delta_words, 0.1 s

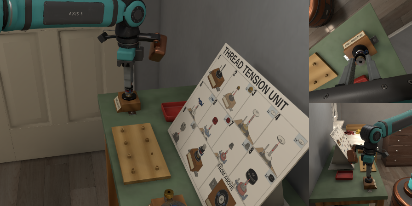R -71 528 1044, 0 100 0, 13 0 99, 26. Camera 616, 1 50 86, 100 -2 0

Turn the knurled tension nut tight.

R right 0 ccw 38
